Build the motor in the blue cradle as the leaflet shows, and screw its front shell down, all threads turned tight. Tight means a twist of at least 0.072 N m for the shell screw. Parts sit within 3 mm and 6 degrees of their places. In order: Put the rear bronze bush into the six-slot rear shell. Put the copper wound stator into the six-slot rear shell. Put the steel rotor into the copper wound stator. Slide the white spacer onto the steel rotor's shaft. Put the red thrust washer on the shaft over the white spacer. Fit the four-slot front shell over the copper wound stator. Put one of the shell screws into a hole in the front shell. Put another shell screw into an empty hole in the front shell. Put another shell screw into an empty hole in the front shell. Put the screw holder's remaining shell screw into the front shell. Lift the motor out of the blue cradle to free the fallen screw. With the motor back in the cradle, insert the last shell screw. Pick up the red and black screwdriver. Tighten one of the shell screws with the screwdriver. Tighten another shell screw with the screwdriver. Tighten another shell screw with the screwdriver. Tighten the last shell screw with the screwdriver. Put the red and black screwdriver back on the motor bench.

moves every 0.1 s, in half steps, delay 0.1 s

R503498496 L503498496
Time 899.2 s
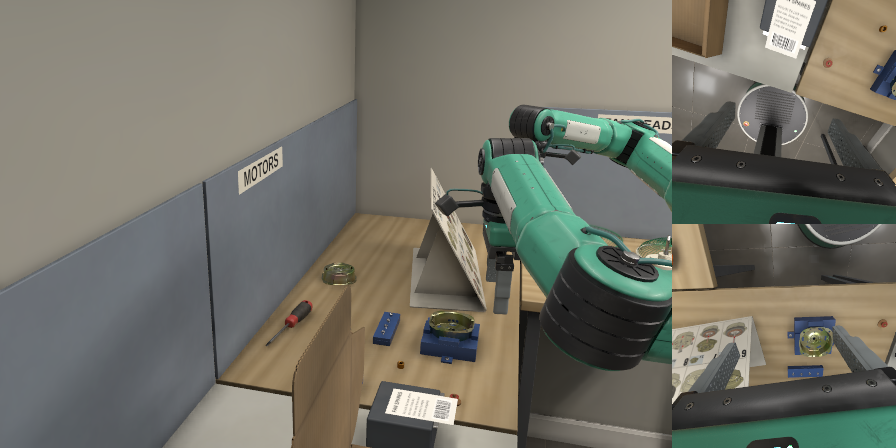C519 R604615579501600500485500401110e682580625 L565613480500600500514500599110e566571388

R503494496 L501494497
R502482499e497482499 L501484497e499486503
R502466499e497466499 L502468499e499470503
R503454496e496456500 L503456496e499460503
R503446496e496452500 L503446496e501456502
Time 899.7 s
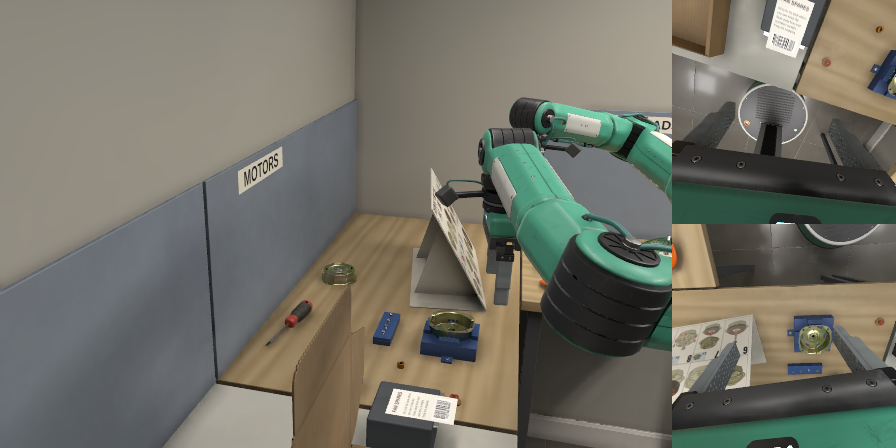C519 R604610579501600500485500401110e682577625 L565608480500600500514500599110e566568388

R501452497e496454500 L503450496e501458502
R501458497e497458499 L503458496e499462503
R501460497e497460499 L502462499e499464503
R504462498e497462499 L502464499e499468503
R504464498e498464501 L503464496e498468501
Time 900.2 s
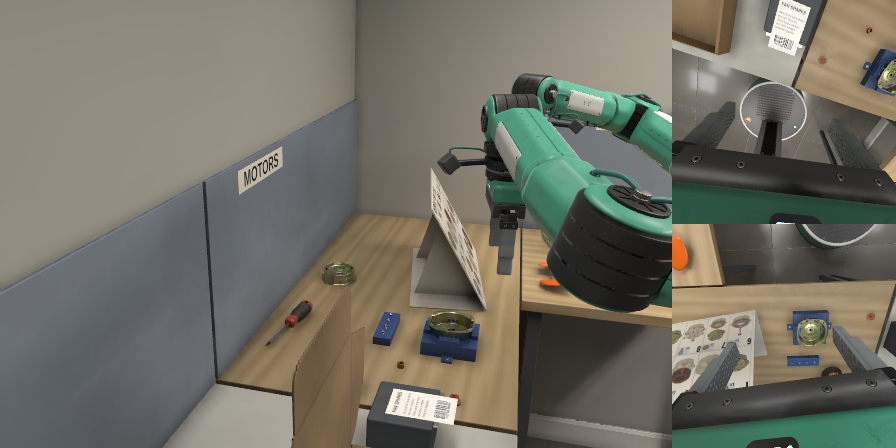C519 R604598579501600500485500401110e682565625 L565596480500600500514500599110e566556388

R503460496e498460501 L503462496e498462501
R503456496e497454499 L503456496e498458501
R503454496e497452499 L503456496e499458503
R501462497e497456499 L503462496e498462501
R501476497e498466501 L501476497e498474501
